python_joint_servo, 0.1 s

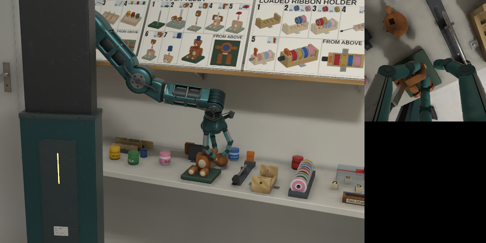R joints 94 35 49 47 -92 67, 147 -493 93, 16 -14 -98, -96 -23 -12, 27, tips 0 -20 152, 23 13 152, -16 10 154. Torso joints 758. Base. Camera -1573 -461 641, 97 6 -24, 6 -100 2
arm.servo_j([1.649, 0.607, 0.861, 0.826, -1.605, 1.172])
arm.gripper.move(0.027)
arm.move_thumb(0.000, -0.020, 0.152)
arm.move_index(0.023, 0.013, 0.152)
arm.move_middle(-0.016, 0.010, 0.154)
torso.move(0.758)
base.move(0.000, 0.000, 0.000)

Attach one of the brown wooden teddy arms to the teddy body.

arm.servo_j([1.625, 0.624, 0.836, 0.774, -1.590, 1.200])
arm.gripper.move(0.012)
arm.move_thumb(0.000, -0.016, 0.151)
arm.move_index(0.023, 0.014, 0.152)
arm.move_middle(-0.012, 0.007, 0.152)
